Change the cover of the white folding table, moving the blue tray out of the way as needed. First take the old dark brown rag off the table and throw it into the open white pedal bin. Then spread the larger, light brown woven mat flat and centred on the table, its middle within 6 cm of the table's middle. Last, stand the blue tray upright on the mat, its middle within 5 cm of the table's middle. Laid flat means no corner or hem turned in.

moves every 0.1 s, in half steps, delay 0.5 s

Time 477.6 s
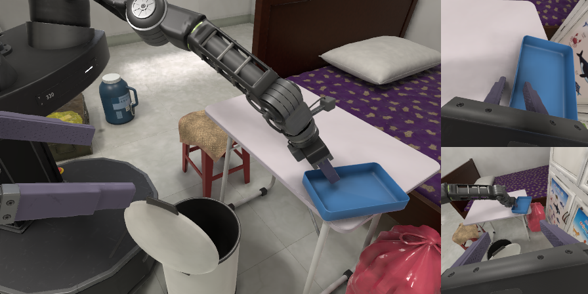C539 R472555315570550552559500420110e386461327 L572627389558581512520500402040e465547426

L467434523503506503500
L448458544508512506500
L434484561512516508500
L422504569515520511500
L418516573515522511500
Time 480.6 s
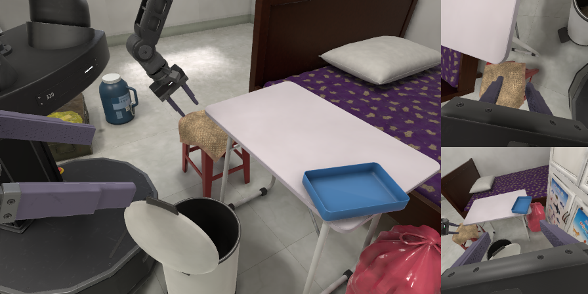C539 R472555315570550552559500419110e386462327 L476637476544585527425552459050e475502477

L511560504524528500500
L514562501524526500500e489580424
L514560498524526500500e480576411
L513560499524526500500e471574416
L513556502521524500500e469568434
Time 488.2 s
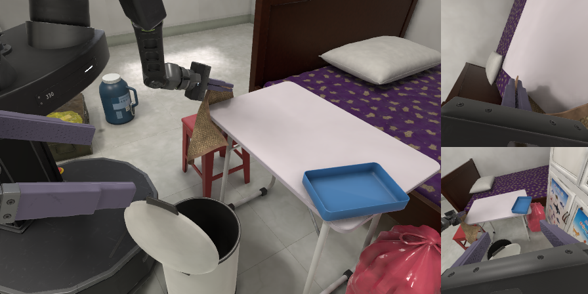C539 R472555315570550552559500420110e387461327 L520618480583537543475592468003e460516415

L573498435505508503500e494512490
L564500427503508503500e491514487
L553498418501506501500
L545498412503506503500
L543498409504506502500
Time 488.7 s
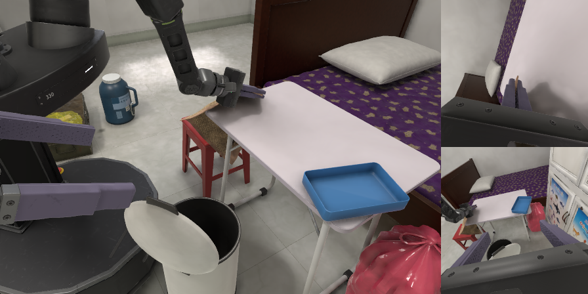C539 R472555315570550552559500419110e386462327 L543618470584537540472592474003e461517417

L541498410503506500500
L541498410503508503500
L541498410503508503500
L541498410504506502500
L540498412504506502500
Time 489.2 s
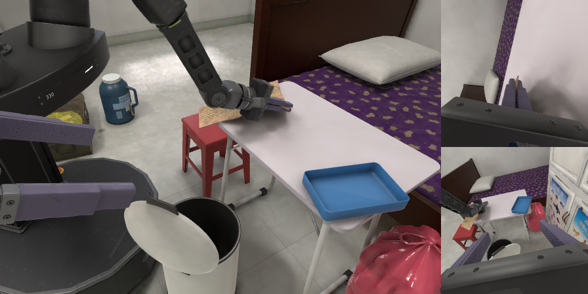C539 R472555315570550552559500419110e386461327 L560618446585538536468592480003e458520413

L538496416501506501500
L536498423501508501500
L526498442
L515496466503504500500
L507496483
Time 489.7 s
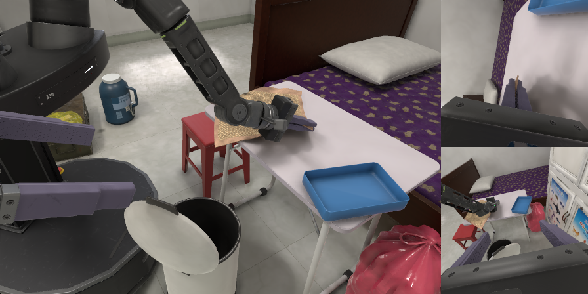C539 R472555315570550552559500419110e386461327 L572618420586539533465592484003e460528415

hold
L501498501
hold
hold
hold
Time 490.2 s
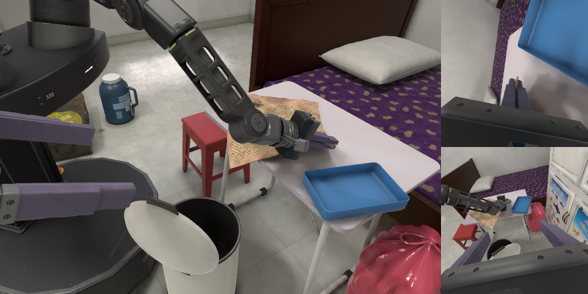C539 R472555315570550552559500420110e386461327 L578618407587539531463592487003e462537418

hold
hold
L498496504
hold
L499496501
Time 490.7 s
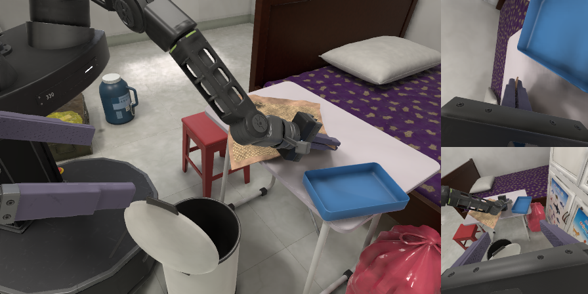C539 R472555315570550552559500420110e386461327 L578618407587539531463592487003e462538419

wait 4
R499502501
R499506501e501510499 Le495500494
R499512501e500516500 Le496498493
R498516504e500520500 L499496501e500496494
R500520503e500524500 Le499496496
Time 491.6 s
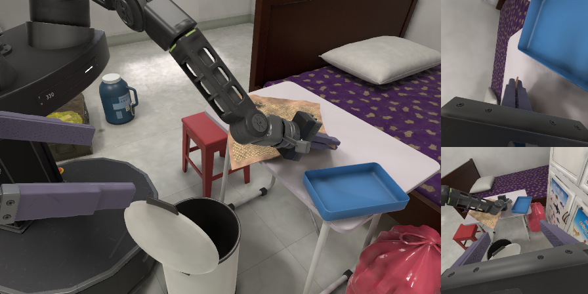C539 R472555315570550552559500420110e386461327 L578618407587539531463592487003e462537418

R499524501e500528500 Le499498496
R499528501e500532500 Le499500496
R499532501e501536499 Le499500496
R499536501e501538499 Le497502497
R500538503e501540499 Le497502497
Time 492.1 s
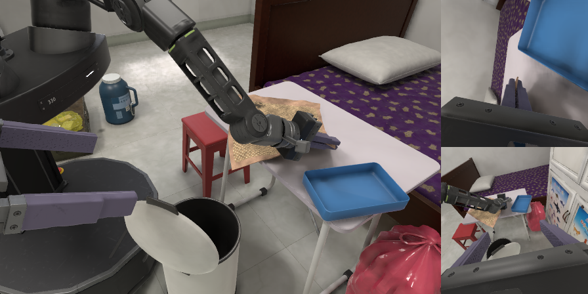C539 R472560315570550552559500420110e386466327 L578618407587539530463592487003e462536417

R498538504e501540499 Le496504498
R497540503e501540499 Le496504498
R499540501e503542497 Le496506501
R499540501e501542499 Le496506501
R500540503e501542499 Le496508501
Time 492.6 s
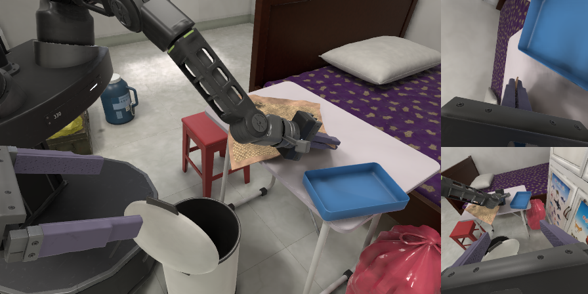C539 R472569315570550552559500420110e387476327 L578618407587539530463592487003e461536416

R499538501e501542499 Le496508504
R499536501e500540500 Le496510504
R499534501e499540501 Le496510504
R499530501e497538503 L499498501e494510505
R499526501e499532501 Le496510504
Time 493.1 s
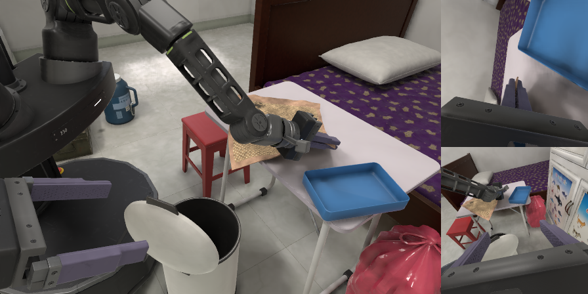C539 R472581315570550552559500420110e387487326 L578618407587539530463592487003e459538416

R500524503e500526500 Le497510503
R500520503e501522499 L500500503e498508504
R499516501e501518499 Le500508503
R499508501e501512499
R499504501e501506499
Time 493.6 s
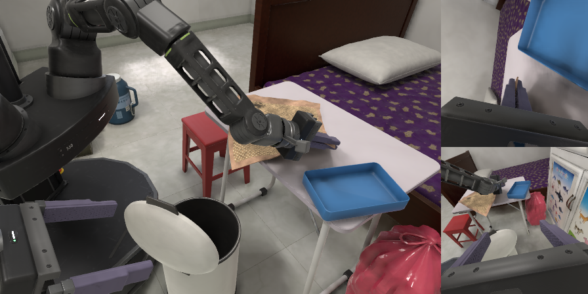C539 R472591315570550552559500420110e386497327 L578617407587539530463592487003e458540417

hold
hold
hold
L518500508500504500500
L540500515500506497500
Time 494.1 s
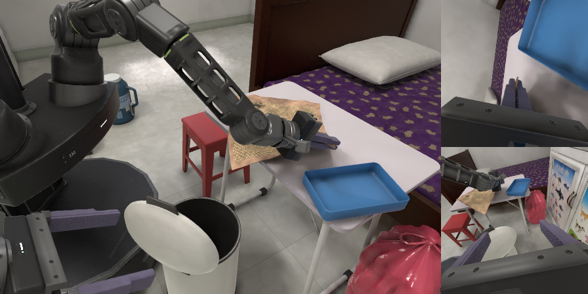C539 R472595315570550552559500420110e386501327 L578618407587539531463592487003e457541417

L557500522500508497500
L565500522500510497500
L571500526500512497500
L571500526500512497500
L571498526499510496500
L568500523500510494500
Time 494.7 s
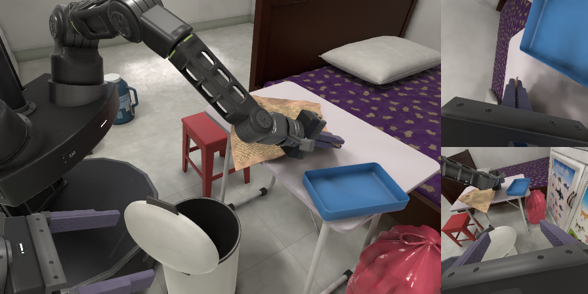C539 R472595315570550552559500419110e386501327 L586618410588538528464593489003e461545420

L556500518502510496500
L537498512500508497500
L518498508
L505498503
hold
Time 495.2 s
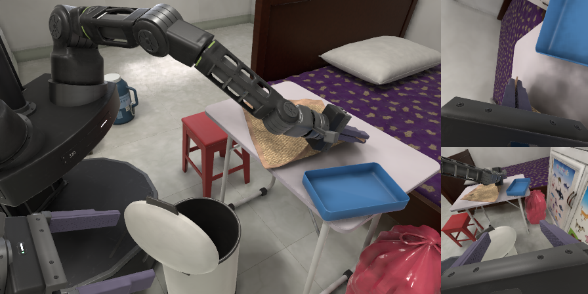C539 R472595315570550552559500419110e386501327 L605618416591535520466594492003e471560431

hold
hold
hold
hold
L499498501500500500520
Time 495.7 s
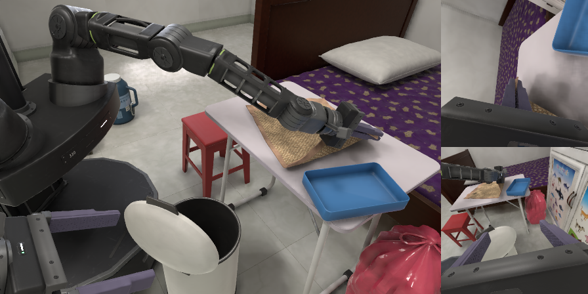C539 R472595315570550552559500420110e386501327 L611618418592534517466594493003e473567435

hold
hold
hold
hold
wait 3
L493494493
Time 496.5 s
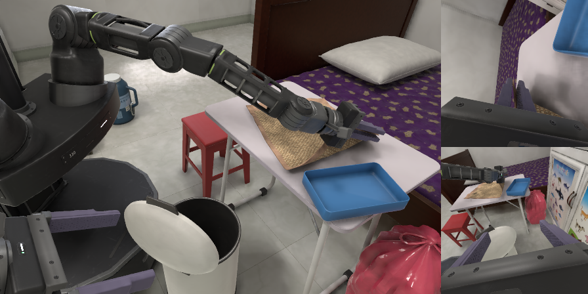C539 R472595315570550552559500420110e386501327 L611618418592534517466594494023e473567435

L487484474500500500503
L484472458500500500518
L482466455
L477450459
L474430467
L465422472497500500519e477414477
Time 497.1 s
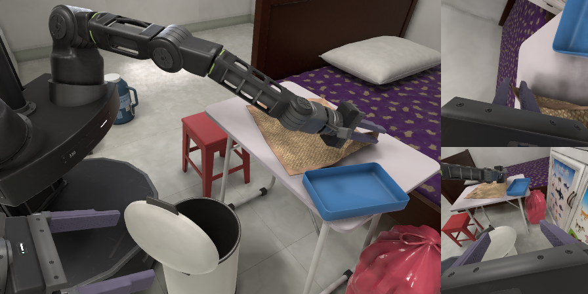C539 R472595315570550552559500420110e386501327 L610617416592534517466594494023e472566434

L458432476493496501500e470420478
L461452483487490503500
L474478491480484504500
L480492496473480505500
L485498498470478505500
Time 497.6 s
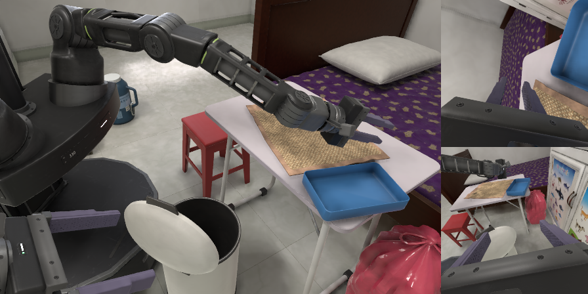C539 R472595315570550552559500420110e386501327 L603602404592534517467594493049e468551428

L483496496471478504500
L480500496473478505500
L480498496470478505500
L482500497470480505500
L480500496471480504500
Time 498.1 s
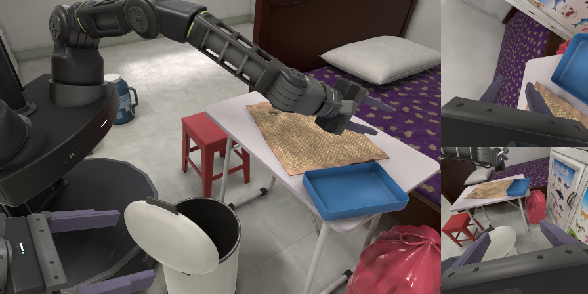C539 R472595315570550552559500420110e386501327 L596595401588542522466589469050e466544427

L479502494471478504500
L478504493473478505500
L479504494473480505500
L479504494470480505500
L479502494470480505500
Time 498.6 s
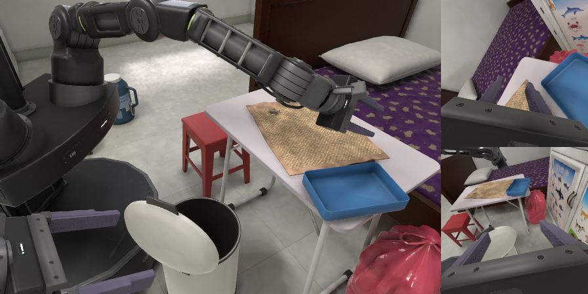C539 R472595315570550552559500420110e386501327 L592595399582552526470576442050e466546427

L479504494471480504500
L480504496471478504500
L482506495473478505500
L483508493473480505500
L485508495470480505500
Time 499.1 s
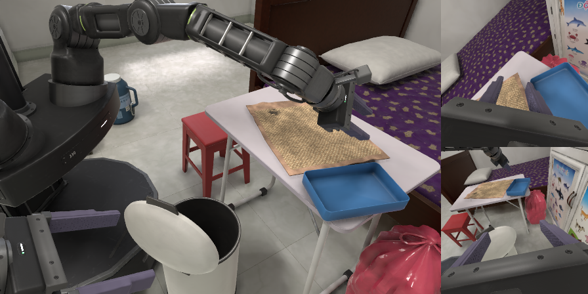C539 R472595315570550552559500420110e386501327 L586597397573563526482555419050e466548427

L483506496470480505500
L485508495471480504500
L488508495471478504500
L486514496473480505500
L483524493478484506500
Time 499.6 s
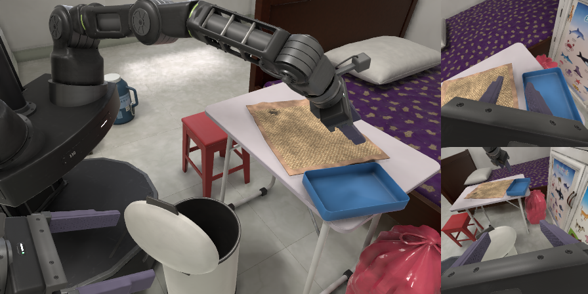C539 R472595315570550552559500420110e386501327 L581599394565573521500527404050e467548428

L488536492484490503500
L496558496
L504564502
L507554505
L505530503
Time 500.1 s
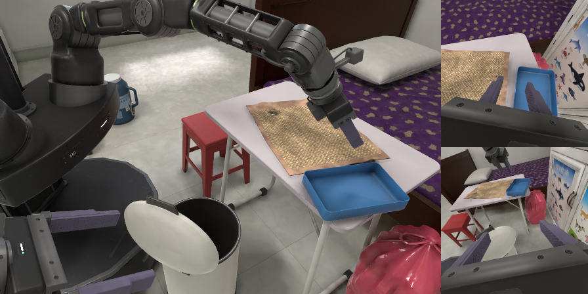C539 R472595315570550552559500420110e386501327 L578603393559580513516505401050e468545431

L501512501
hold
hold
L497510503
L497524503
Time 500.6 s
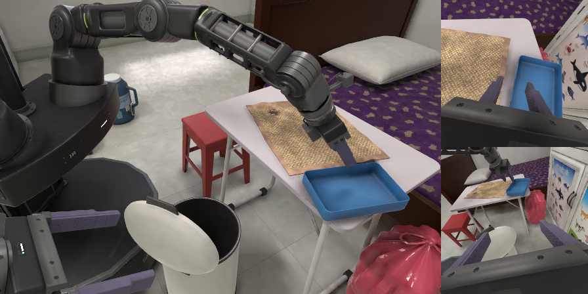C539 R472595315570550552559500420110e386501327 L578617392557581511519500402050e469551431

L497532503
L496532504500498500500e498514491
L496528504
L496522501
L496512501
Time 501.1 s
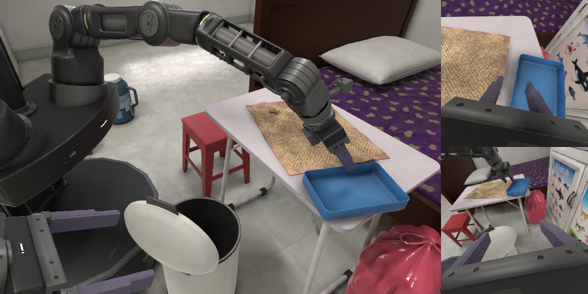C539 R472595315570550552559500420110e386501327 L579620392558581511519500402050e470552431

hold
hold
L499498501500500500460
L499498501500500500460
L499498501499500499460
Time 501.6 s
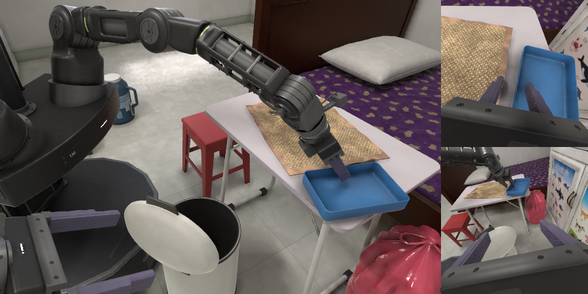C539 R472595315570550552559500420110e386501327 L578628392557581512520500402050e469555429

L499498501499500499460
L499498501500500500465
hold
hold
hold
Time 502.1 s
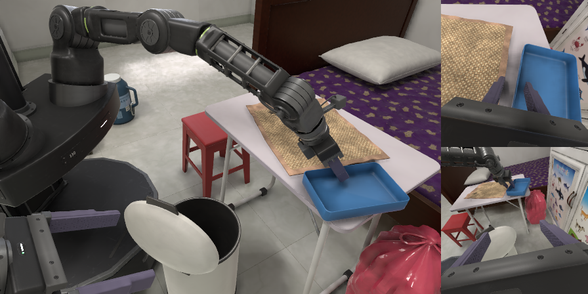C539 R472595315570550552559500420110e386501327 L578628392558581512520500402035e469554429

hold
hold
hold
hold
L498478510
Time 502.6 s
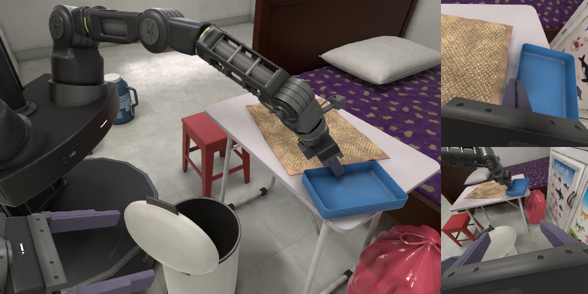C539 R472595315570550552559500420110e386501327 L578628392558581512520500402003e469554429

L496458520
L492444534
L490442549
L489452569
L485470583
L485484588
L485492588e486448544
L484496591
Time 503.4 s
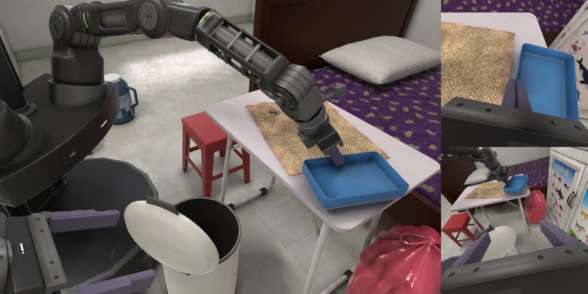C539 R472595315570550552559500420110e386501327 L577619397558581512520500402003e468540435

L483496590
L484498591
L486498590
L486502587
L485510583
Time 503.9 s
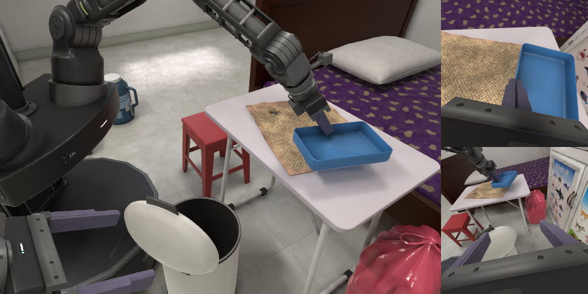C539 R472595315570550552559500420110e386501327 L573613420558581511519500402003e465523449

L486520566
L491526548
L494534535
L494538527
L496536520
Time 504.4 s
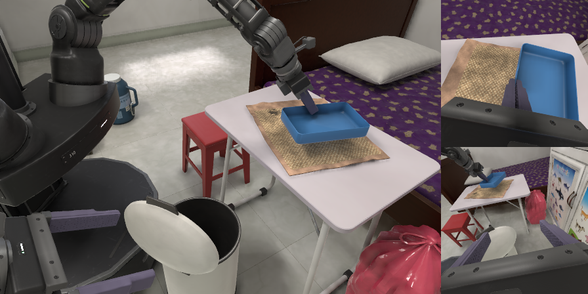C539 R472595315570550552559500420110e386501327 L569614446558581512520500402003e461515462

L496530514
L497518508
hold
hold
hold
